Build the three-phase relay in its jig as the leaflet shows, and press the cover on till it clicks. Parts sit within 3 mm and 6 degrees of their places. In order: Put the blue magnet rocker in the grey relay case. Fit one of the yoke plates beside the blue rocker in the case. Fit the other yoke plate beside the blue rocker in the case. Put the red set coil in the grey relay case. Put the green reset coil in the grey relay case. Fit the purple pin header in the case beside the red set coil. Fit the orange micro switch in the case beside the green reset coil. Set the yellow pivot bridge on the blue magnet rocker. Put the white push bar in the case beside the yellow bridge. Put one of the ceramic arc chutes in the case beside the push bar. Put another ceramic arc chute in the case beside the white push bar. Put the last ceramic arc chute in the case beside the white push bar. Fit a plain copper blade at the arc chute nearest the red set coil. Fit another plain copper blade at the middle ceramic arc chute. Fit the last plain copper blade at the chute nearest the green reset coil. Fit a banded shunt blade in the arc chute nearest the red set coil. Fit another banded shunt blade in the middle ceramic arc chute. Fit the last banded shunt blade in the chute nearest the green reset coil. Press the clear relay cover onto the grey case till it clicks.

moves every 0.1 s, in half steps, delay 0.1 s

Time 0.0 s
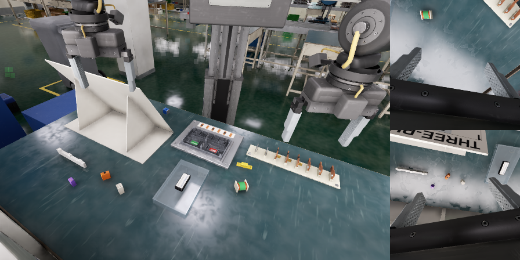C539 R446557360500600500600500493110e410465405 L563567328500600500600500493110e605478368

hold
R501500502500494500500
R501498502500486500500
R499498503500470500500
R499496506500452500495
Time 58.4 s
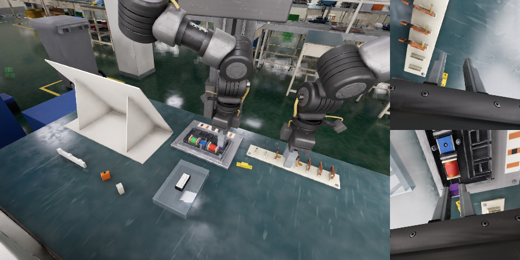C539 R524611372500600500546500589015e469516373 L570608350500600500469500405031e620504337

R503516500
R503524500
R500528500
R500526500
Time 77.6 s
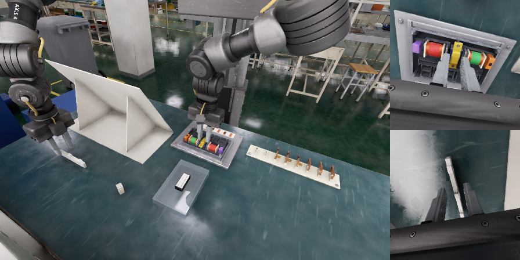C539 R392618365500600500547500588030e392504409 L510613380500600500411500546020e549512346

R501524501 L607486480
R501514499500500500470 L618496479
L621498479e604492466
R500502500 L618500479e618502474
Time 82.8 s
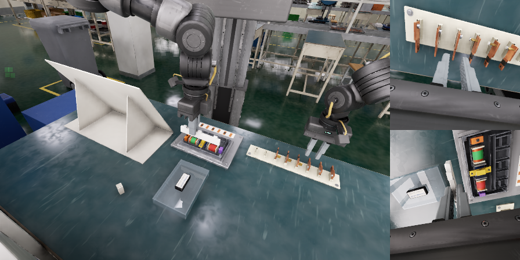C539 R501598372500600500547500588007e447506372 L599615363500600500411500546020e649507353

R535548588e551536501
R529550574e547538506
R518544548
R509536525
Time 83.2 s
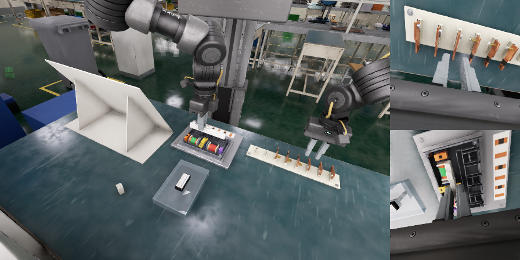C539 R508608389500600500547500588007e456513373 L600615364500600500411500546020e649507353

R502520507
hold
hold
hold
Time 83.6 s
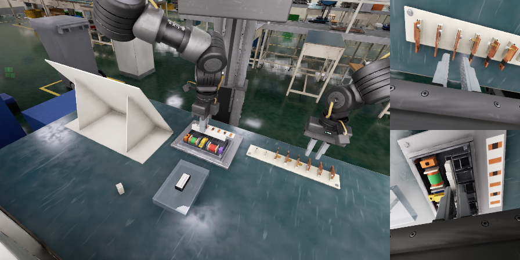C539 R509612390500600500547500588007e456516374 L599615363500600500411500546020e649507353

R499508501499500499500
R497518503498500496500
R497528503498500496500
R497528500
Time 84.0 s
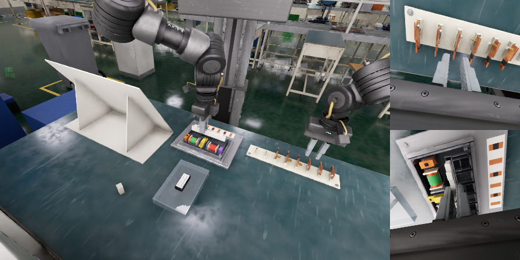C539 R509614391502600500547500588007e455518375 L600615364500600500411500546020e649507353

R500526500499500499500
R501518499
R501510499
hold
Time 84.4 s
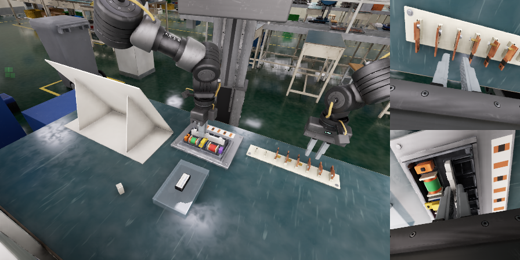C539 R508618390502600499547500588007e454521376 L600615363500600500411500546020e649507353

hold
R499500501
hold
R500504500
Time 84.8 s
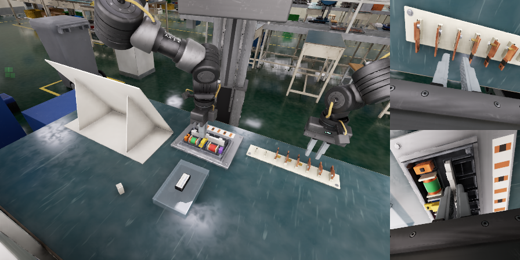C539 R508619390502600499547500588007e454521377 L599615363500600500411500546020e649507353

R500508500
R500510500
hold
R499502501500500500510
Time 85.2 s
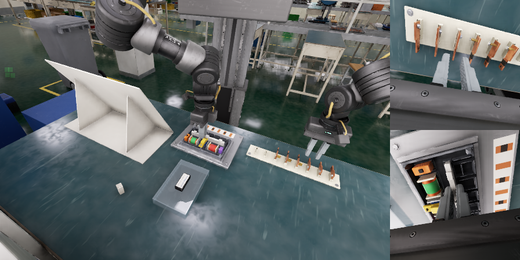C539 R509620390502600499547500588007e454522377 L600615363500600500411500546020e649507353

R499502501500500500507
hold
hold
R500494500
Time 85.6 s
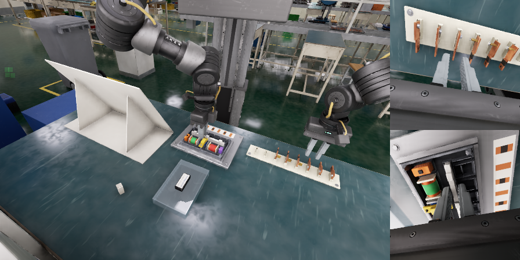C539 R508620391502600499547500588014e455522377 L600615363500600500411500546020e649507353

R500482500
R500466494
R498450487e498458482
R492450462500500500504e488450481
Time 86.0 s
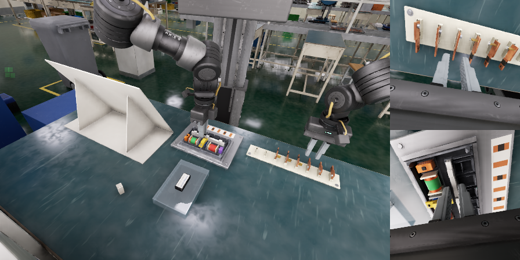C539 R508615390502600499547500588014e454518375 L600615363500600500411500546020e649507353

R484466427e480452484
R474486399500500500507e473464491
R471496385e479470494
R468500385e486474495
